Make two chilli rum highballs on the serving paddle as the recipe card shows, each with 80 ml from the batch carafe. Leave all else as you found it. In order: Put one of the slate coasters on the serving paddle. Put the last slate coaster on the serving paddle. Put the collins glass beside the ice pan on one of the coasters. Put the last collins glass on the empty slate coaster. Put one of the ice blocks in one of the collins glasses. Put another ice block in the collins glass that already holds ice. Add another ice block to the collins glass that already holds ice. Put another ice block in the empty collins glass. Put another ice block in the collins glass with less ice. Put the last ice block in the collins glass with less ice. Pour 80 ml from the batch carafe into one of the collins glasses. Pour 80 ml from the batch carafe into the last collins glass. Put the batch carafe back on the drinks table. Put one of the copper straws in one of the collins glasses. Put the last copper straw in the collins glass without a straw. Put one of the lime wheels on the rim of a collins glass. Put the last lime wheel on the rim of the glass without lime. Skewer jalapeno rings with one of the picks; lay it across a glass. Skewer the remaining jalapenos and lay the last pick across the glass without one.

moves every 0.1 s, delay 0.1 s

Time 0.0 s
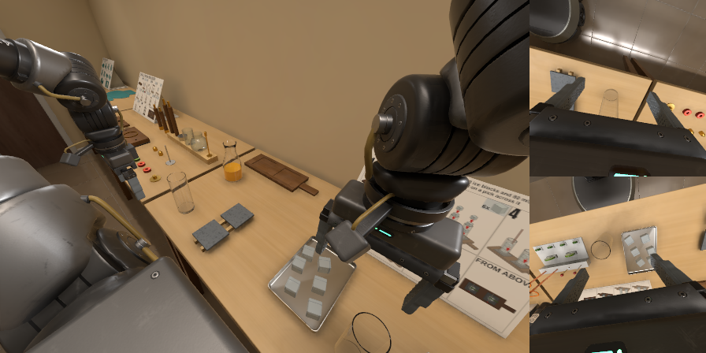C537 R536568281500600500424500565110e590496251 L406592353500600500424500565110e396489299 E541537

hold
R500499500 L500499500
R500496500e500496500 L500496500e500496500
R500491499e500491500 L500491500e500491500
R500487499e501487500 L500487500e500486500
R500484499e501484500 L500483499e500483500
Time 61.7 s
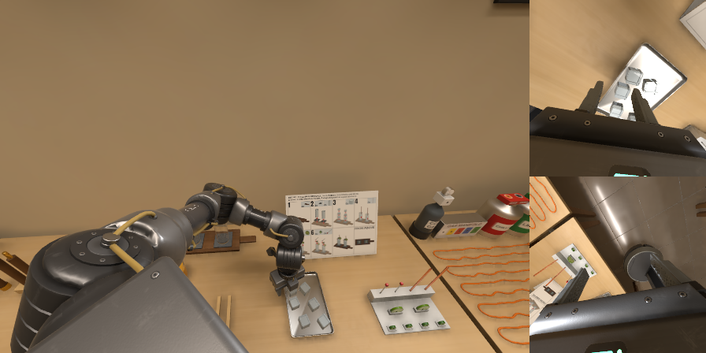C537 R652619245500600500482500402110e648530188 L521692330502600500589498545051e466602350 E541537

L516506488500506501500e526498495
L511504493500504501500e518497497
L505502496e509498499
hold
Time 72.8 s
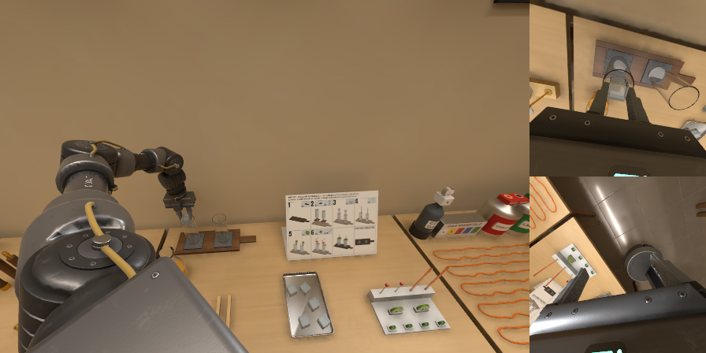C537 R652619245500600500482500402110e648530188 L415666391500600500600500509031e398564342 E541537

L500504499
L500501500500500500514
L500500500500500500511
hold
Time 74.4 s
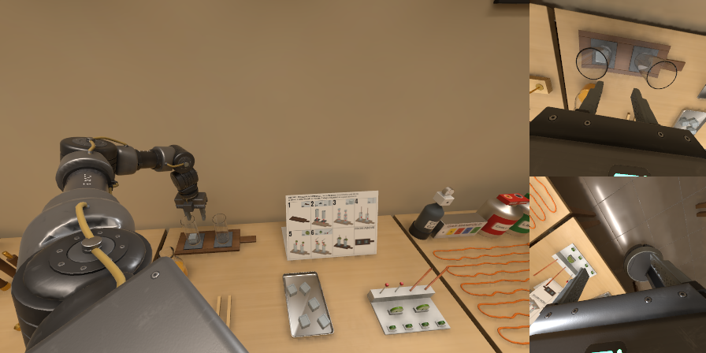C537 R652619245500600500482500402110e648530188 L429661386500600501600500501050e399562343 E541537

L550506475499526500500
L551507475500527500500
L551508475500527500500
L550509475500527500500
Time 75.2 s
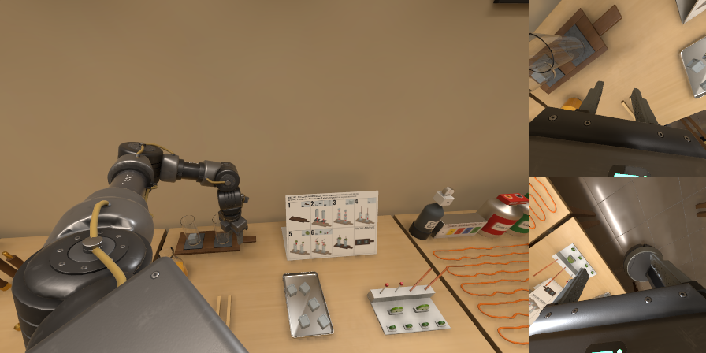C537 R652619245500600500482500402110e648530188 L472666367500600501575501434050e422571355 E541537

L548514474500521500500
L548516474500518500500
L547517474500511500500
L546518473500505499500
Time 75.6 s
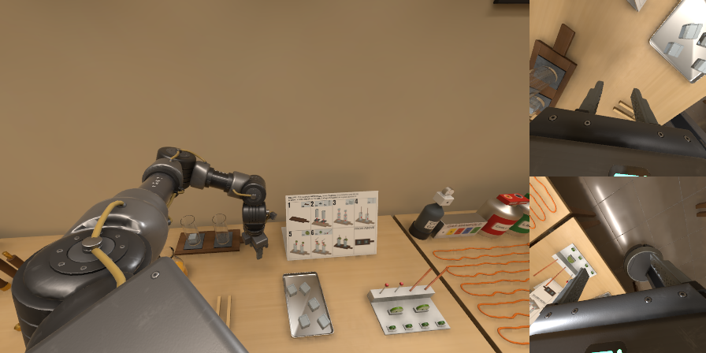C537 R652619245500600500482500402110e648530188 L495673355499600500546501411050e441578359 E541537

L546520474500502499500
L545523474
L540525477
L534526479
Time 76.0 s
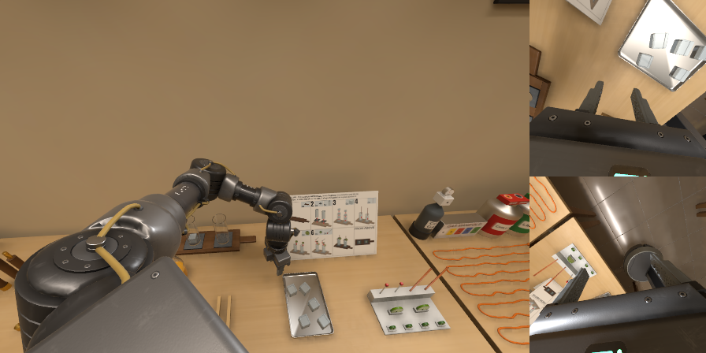C537 R652619245500600500482500402110e648530188 L514682345500600500542500409050e461587357 E541537

L526525484
L518521488e523512490
L511516492
L507510496
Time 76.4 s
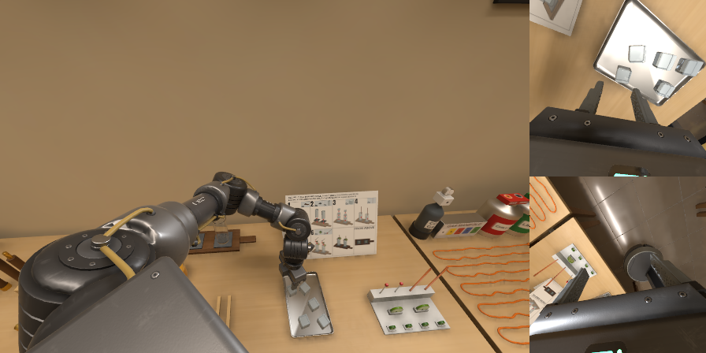C537 R652619245500600500482500402110e648530188 L526692338500600500542500409050e474595353 E541537

L503505498
L501502499
hold
hold
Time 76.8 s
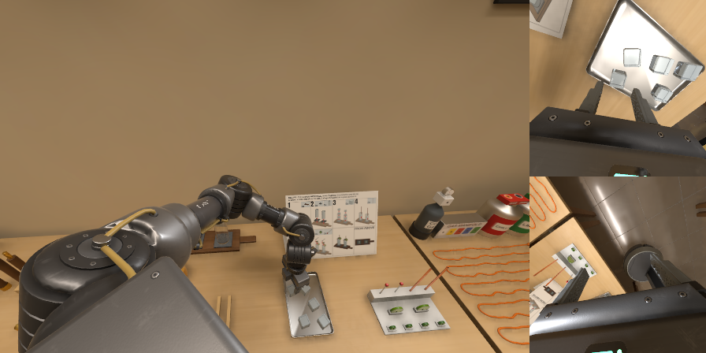C537 R652619245500600500482500402110e648530188 L528695336500600500542500409050e477596351 E541537

hold
L501511500
L502522501
L501527501
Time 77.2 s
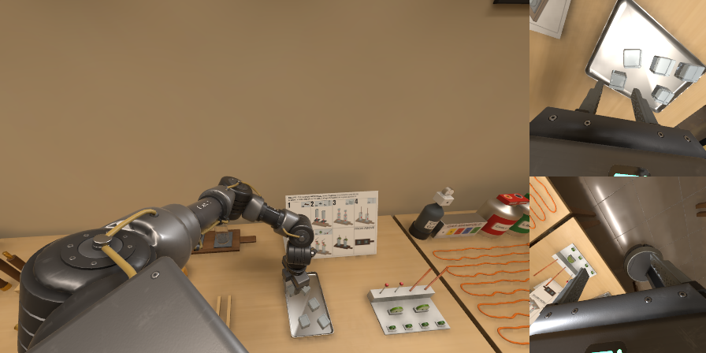C537 R652619245500600500482500402110e648530188 L528696337500600500542500409050e477597351 E541537

L501521501
L500513500
L500504500
hold
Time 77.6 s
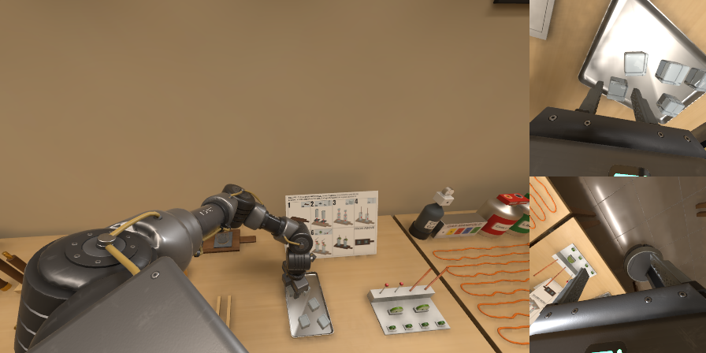C537 R652619245500600500482500402110e648530188 L529705337500600500542500409050e479602348 E541537

L499500500500500500476
hold
hold
hold
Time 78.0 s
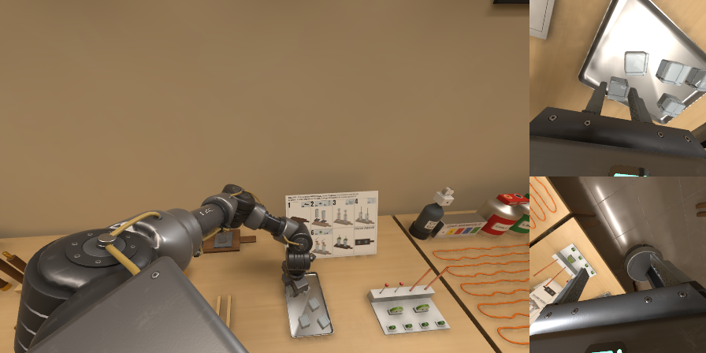C537 R652619245500600500482500402110e648530188 L529705337500600500542500409032e479602348 E541537

hold
hold
L500500500500500500493
L500500500500500500504
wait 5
L500487500
L497475501
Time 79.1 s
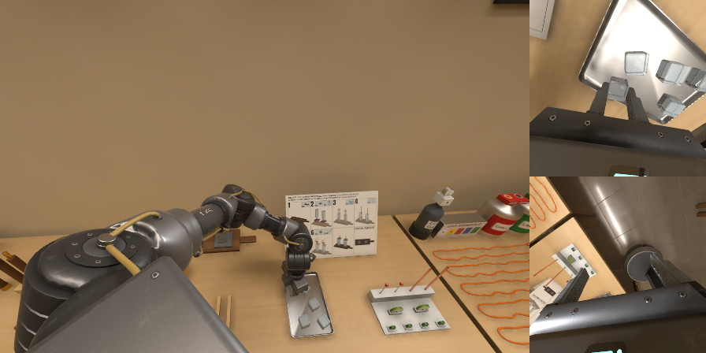C537 R652619245500600500482500402110e648530188 L529705337500600500542500409031e479602348 E541537

L488472505500501500500
L476477508500502500500
L465478513500504500500
L458477517499504500500
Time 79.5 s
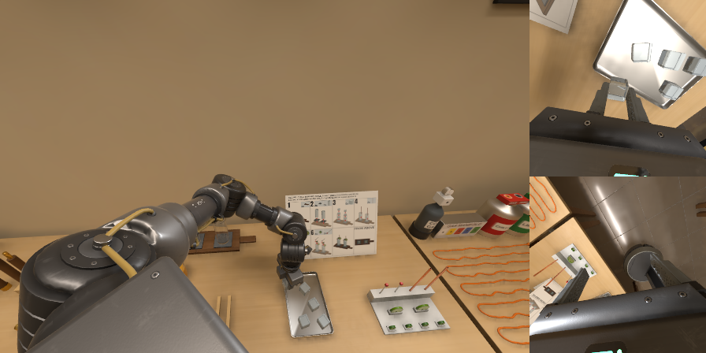C537 R652619245500600500482500402110e648530188 L522694339500600501540501408031e472596352 E541537

L455477518499504500500
L455477519500504500500
L455477519500505501500
L456477519500505501500
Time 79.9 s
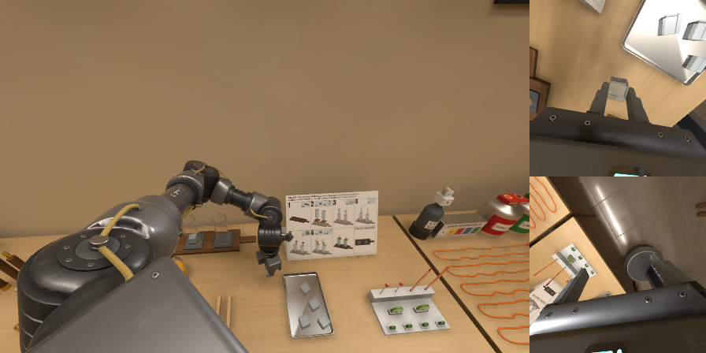C537 R652619245500600500482500402110e648530188 L504685346501600501534500406031e453588357 E541537

L456477520500504500500
L455478520499504500500
L455479521499504500500
L456478522500505500500
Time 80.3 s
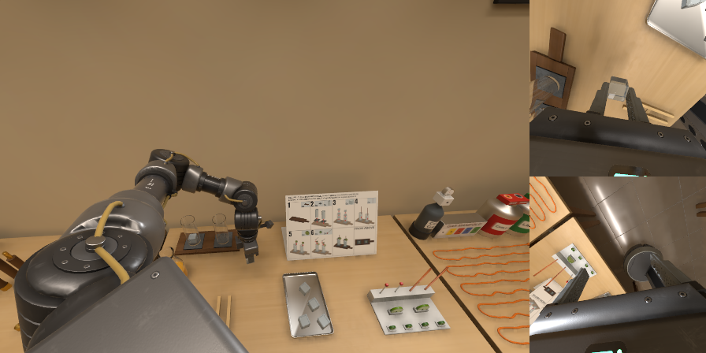C537 R652619245500600500482500402110e648530188 L485675354500600500528500404031e434578357 E541537

L456479522500505500500
L456480521500504501500
L455480522500504501500
L456481523500504500500
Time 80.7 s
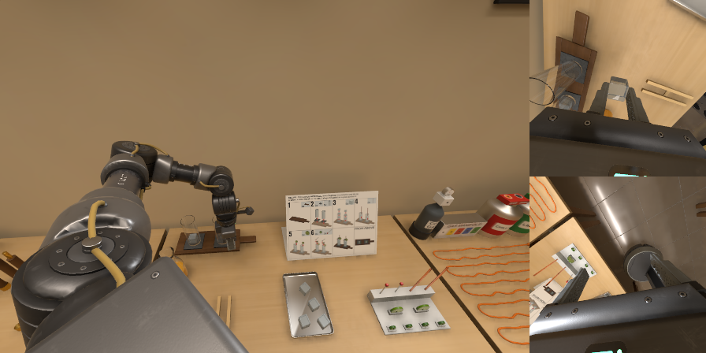C537 R652619245500600500482500402110e648530188 L466667363500600500522500402031e416569353 E541537

L455482524500504500500
L454483524500504500500
L454485524500504500500
L454486525500504500500
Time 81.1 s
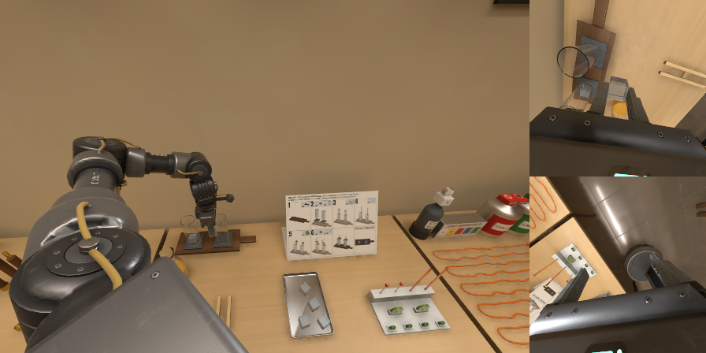C537 R652619245500600500482500402110e648530188 L447659373500600500516500401031e403563346 E541537

L456489526500504501500
L456493526500503501500
L459498525501502500500
L463503523501502500500
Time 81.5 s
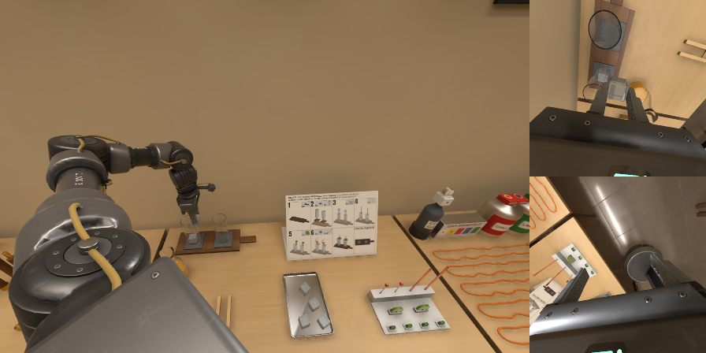C537 R652619245500600500482500402110e648530188 L428655383500600500511500401031e396560341 E541537

L471506519
L478508515
L485507511
L491505507
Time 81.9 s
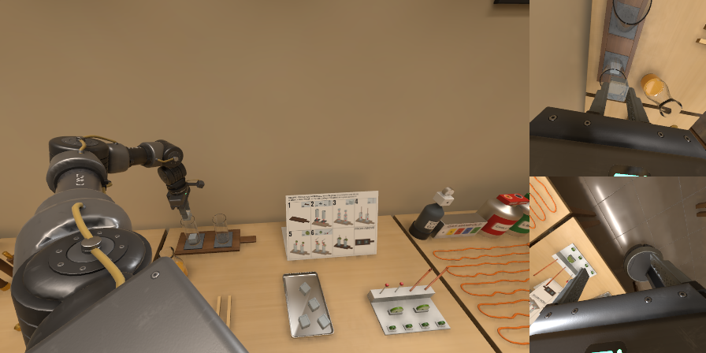C537 R652619245500600500482500402110e648530188 L417658390500600500509500400031e396560340 E541537

L496503503
hold
hold
L500499500
hold
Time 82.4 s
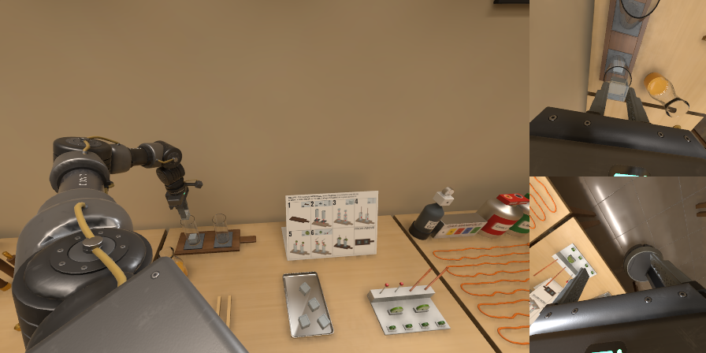C537 R652619245500600500482500402110e648530188 L415659392500600500509500400031e397561341 E541537

hold
hold
L500508499
L501517498
L501520498
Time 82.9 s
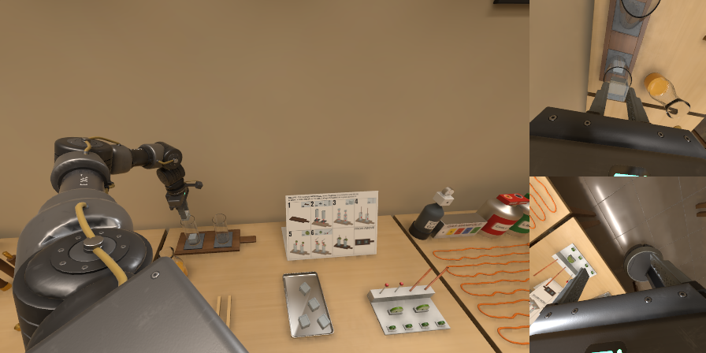C537 R652619245500600500482500402110e648530188 L415661392500600500509500400031e397561341 E541537

L500517499
L500512500
L500509500e504501503
Le503499503
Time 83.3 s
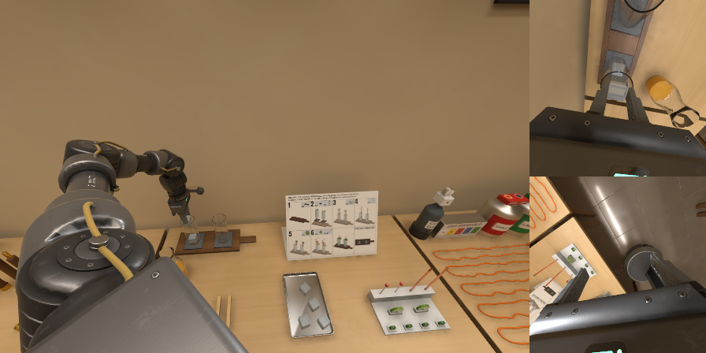C537 R652619245500600500482500402110e648530188 L416668391500600500509500400031e399564342 E541537

L500501500500500500514
L500500499500500500511
hold
hold
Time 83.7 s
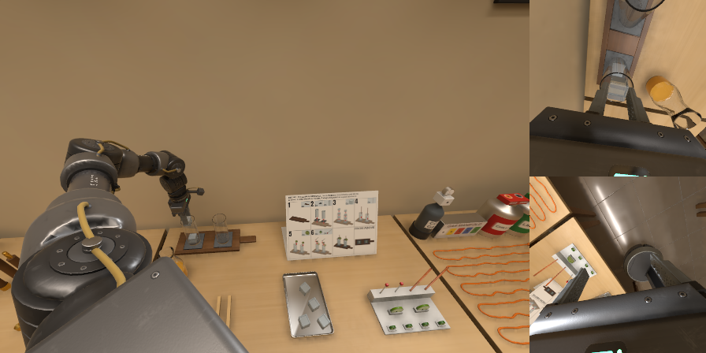C537 R652619245500600500482500402110e648530188 L416669391500600500509500400039e400564343 E541537

hold
hold
hold
L501488499500500500508
L504478498
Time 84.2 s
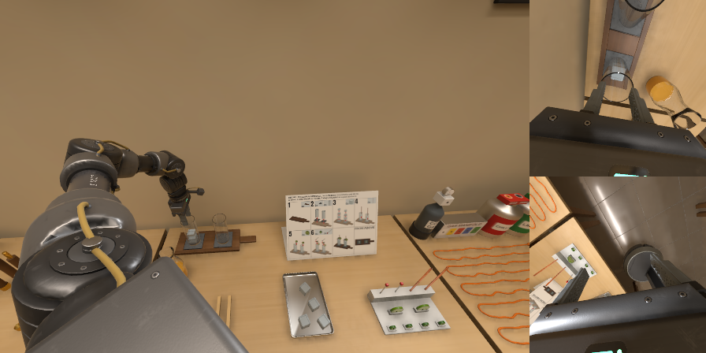C537 R652619245500600500482500402110e648530188 L416669391500600500509500400042e400563343 E541537

L515479492
L529487484500501500500
L541494479500505500500
L549498478499509500500
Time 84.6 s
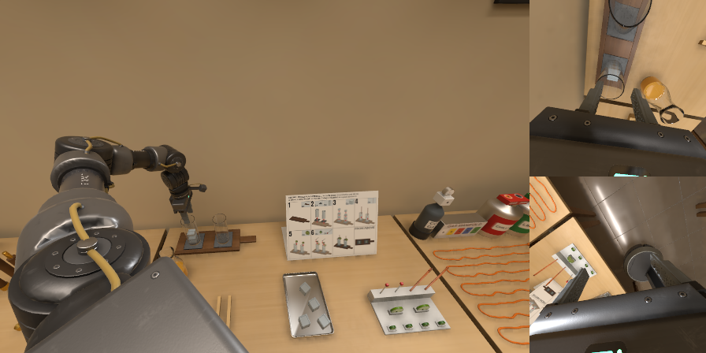C537 R652619245500600500482500402110e648530188 L422661388500600501509501400050e397561341 E541537

L552501477499511500500
L552502477500511500500
L552503477500512500500
L552504477499512500500e527505517
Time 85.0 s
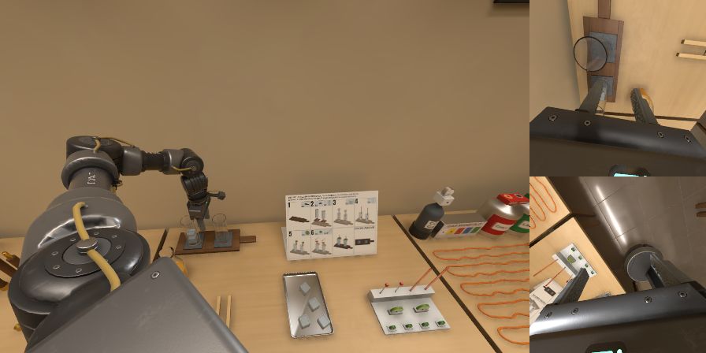C537 R652619245500600500482500402110e648530188 L442661379500600501495501400050e401562345 E541537

L553505477499513500500
L551505478500512500500
L551507478500512500500
L551508479500512500500
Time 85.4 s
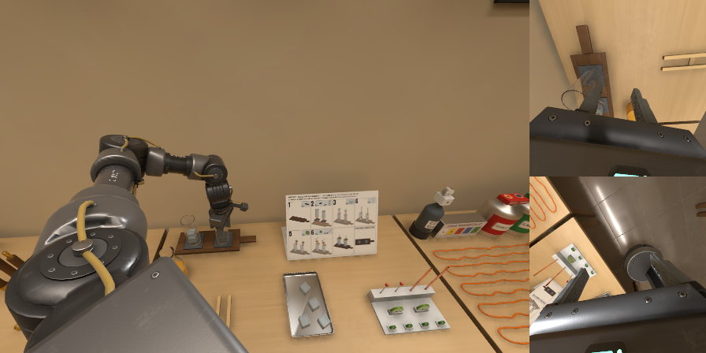C537 R652619245500600500482500402110e648530188 L464663370500600500477500403050e414565352 E541537

L552509478499512499500
L552510478499513499500
L551511479500512500500
L552511478500512500500
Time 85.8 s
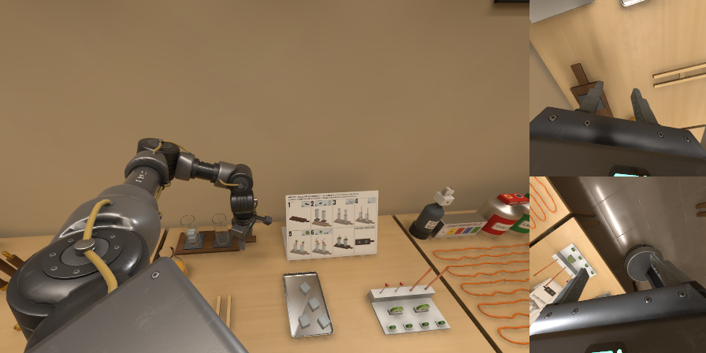C537 R652619245500600500482500402110e648530188 L486667361500600500460500408050e432571358 E541537

L551512478500512500500
L550514479500513500500
L550517478500513500500
L548518479500512500500e552512494
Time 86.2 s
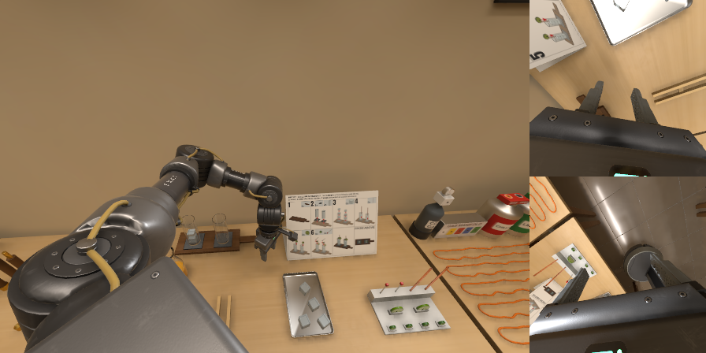C537 R652619245500600500482500402110e648530188 L508672353500600500444500417050e454577360 E541537

L549520479500512499500
L547522480500512499500
L541526481500511500500
L534527484500509500500
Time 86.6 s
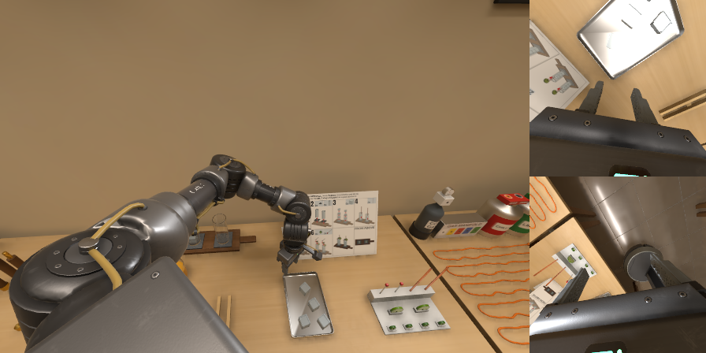C537 R652619245500600500482500402110e648530188 L528681344500600499430499428050e475584357 E541537

L526527487501506499500
L518523490501503499500
L511517494500502499500
L506511497
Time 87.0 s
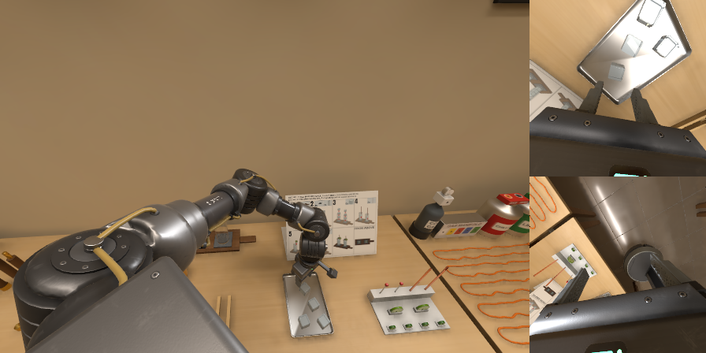C537 R652619245500600500482500402110e648530188 L538691339500600500424500435050e488591350 E541537

L503505498
hold
L500500500
hold
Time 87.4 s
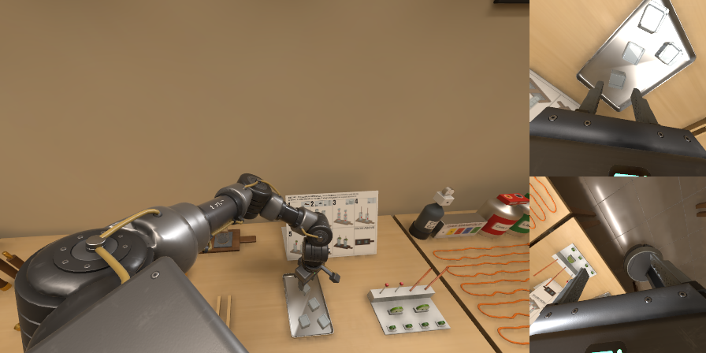C537 R652619245500600500482500402110e648530188 L541695338500600500423500436050e491593349 E541537

hold
L500511501500501500500
L501523500500502500500
L501527499500502500500
L501521500
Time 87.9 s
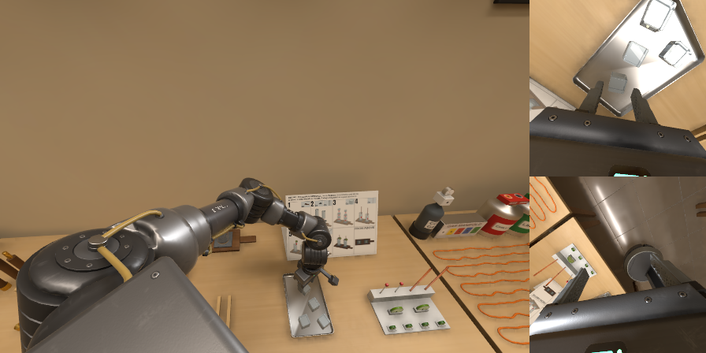C537 R652619245500600500482500402110e648530188 L542701338500600499422500437050e492596347 E541537

L500513501
hold
hold
L500499500500500500476
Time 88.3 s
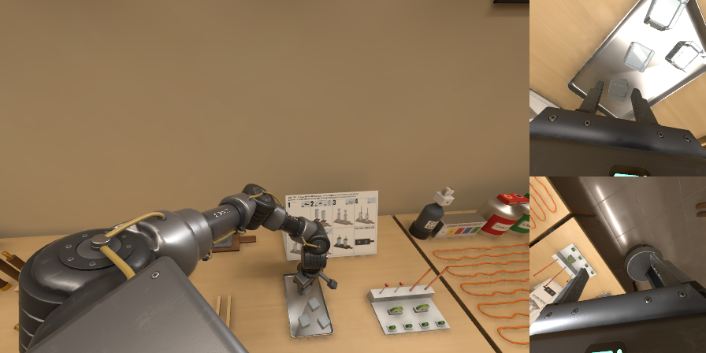C537 R652619245500600500482500402110e648530188 L542705338500600500422500438050e493599344 E541537

L500500500
hold
hold
hold
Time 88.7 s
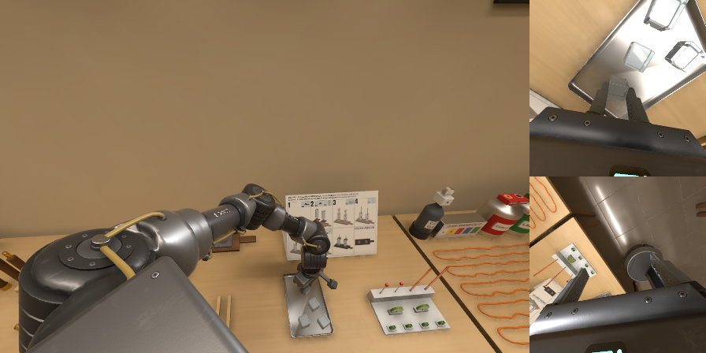C537 R652619245500600500482500402110e648530188 L542705338500600500422500438031e493599344 E541537

hold
L499486500500500500493
L496474501500500500504
L485469504500498500500
L470474506500495501500
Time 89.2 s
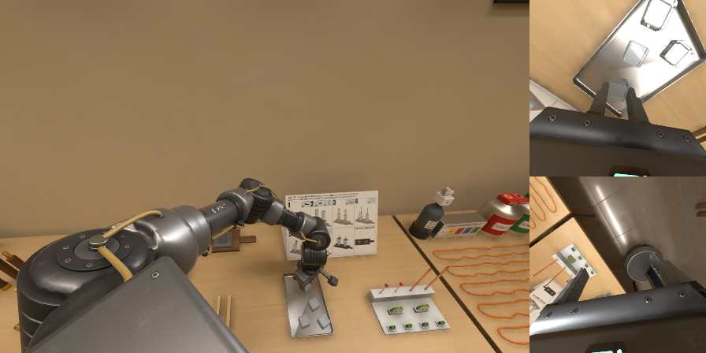C537 R652619245500600500482500402110e648530188 L540699338500600500422500437031e491596347 E541537

L460475510500493500500
L453474513500492500500
L451475515499491500500
L450476517499489501500
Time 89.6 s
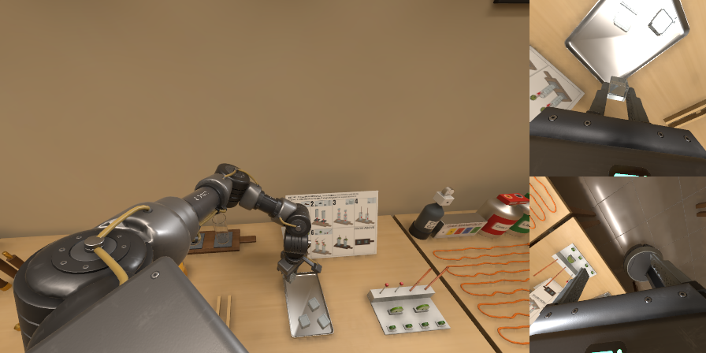C537 R652619245500600500482500402110e648530188 L524688342500600500429501430031e475589355 E541537

L451477518500489501500
L452478519500489500500
L451479520500488500500
L451480521500488500500
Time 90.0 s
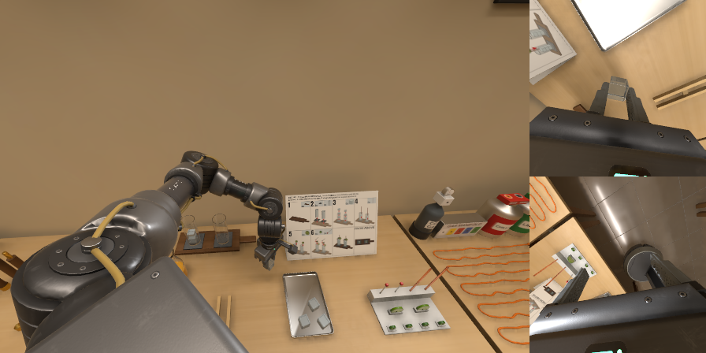C537 R652619245500600500482500402110e648530188 L503678350500600500441500419031e453581359 E541537

L452481522500489501500
L451481523499489501500
L451481524499488500500
L451482524500488500500
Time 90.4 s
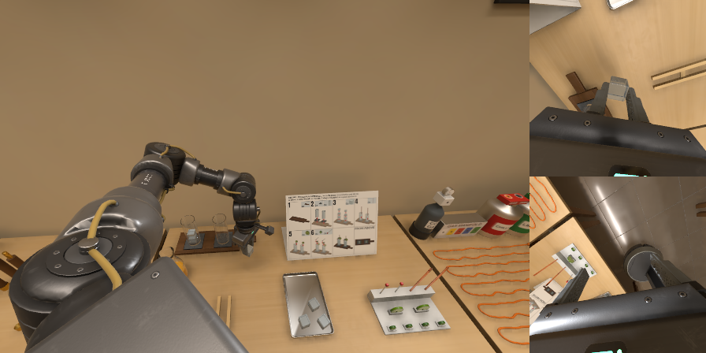C537 R652619245500600500482500402110e648530188 L483670359500600500455500411031e432573358 E541537

L451482525501489500500
L451483524500489500500
L451484525500488500500
L451485526500488501500
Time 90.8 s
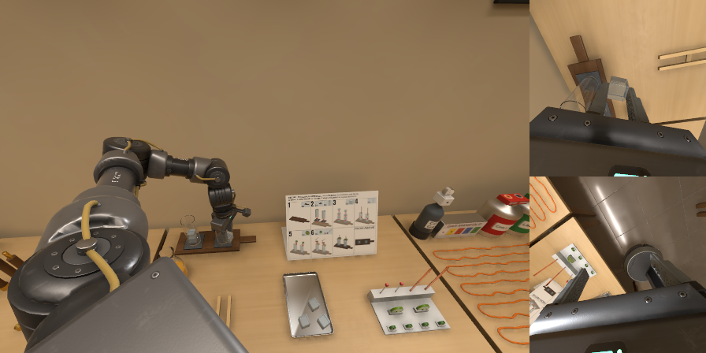C537 R652619245500600500482500402110e648530188 L462663369500600500471500404031e413566352 E541537

L451487526500489501500
L452488526500489500500
L451489526501488500500
L451491526501488500500
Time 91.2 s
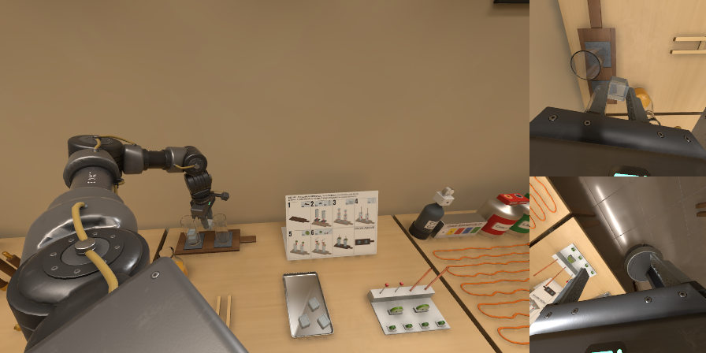C537 R652619245500600500482500402110e648530188 L442657379500600499487500401031e401562345 E541537

L453494525500489501500
L458498522500490501500
L466504517500492500500
L472508513501493500500
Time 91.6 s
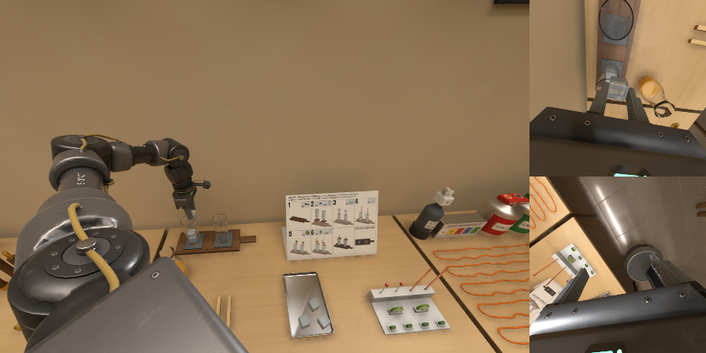C537 R652619245500600500482500402110e648530188 L423656389500600500503500400031e397560341 E541537

L481508509501495500500
L488506505500497501500
L495504502
hold
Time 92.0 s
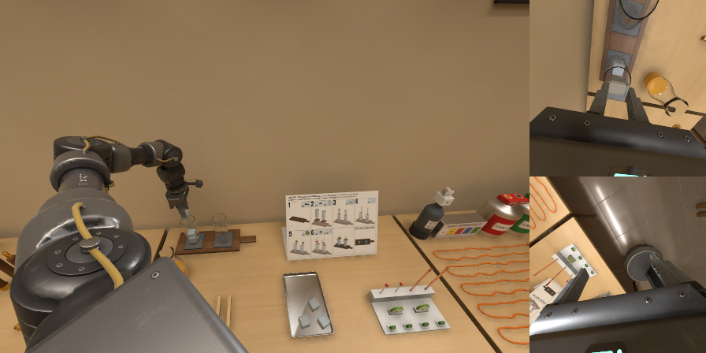C537 R652619245500600500482500402110e648530188 L416659392500600500509500400031e397561341 E541537

hold
hold
hold
L500508498
L501516497
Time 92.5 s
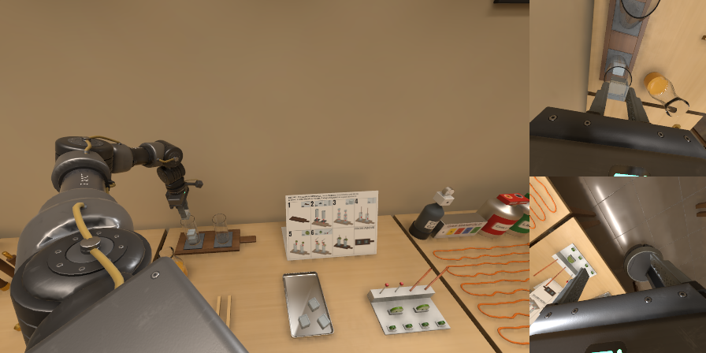C537 R652619245500600500482500402110e648530188 L415659392499600500509500400031e397561342 E541537

L501519497
L501517499
L500513500e505501503
L500508500
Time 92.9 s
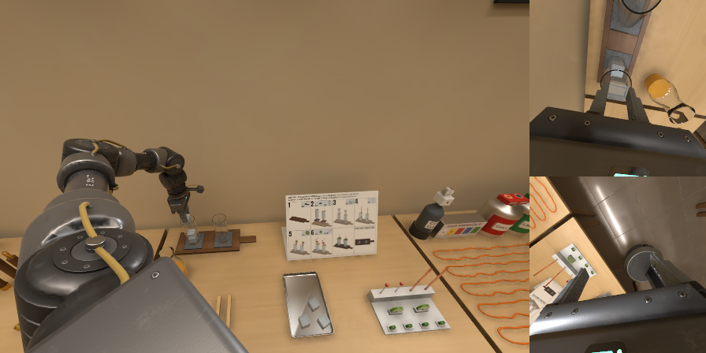C537 R652619245500600500482500402110e648530188 L416666391499600499509499400031e399563343 E541537

L500504500
L500502499501500500515
L500500500501500500511
L500499500
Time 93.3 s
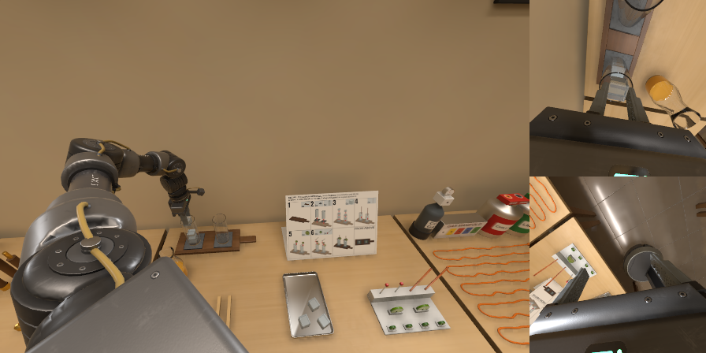C537 R652619245500600500482500402110e648530188 L416669391499600500509500400031e400563343 E541537

hold
hold
hold
L501489499
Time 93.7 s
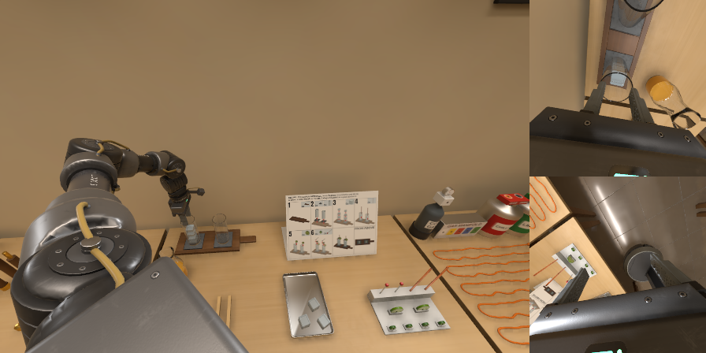C537 R652619245500600500482500402110e648530188 L416669391499600500509500400042e400563343 E541537

L503480498500500500508
L512483492
L523492485
L535498478
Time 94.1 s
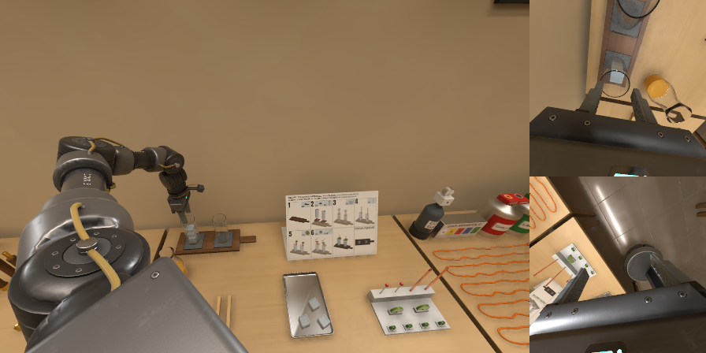C537 R652619245500600500482500402110e648530188 L418663390499600500509501400050e397561342 E541537

L542502473
L546505470499499500500
L546506469
L545506469499498499500
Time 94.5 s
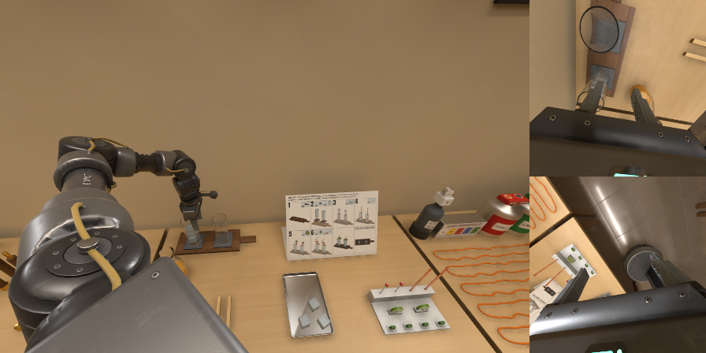C537 R652619245500600500482500402110e648530188 L434663380499600500509500400050e398562343 E541537

L546507469500496499500
L546508469500495499500
L546508469500495500500e527508516
L545509469499495500500
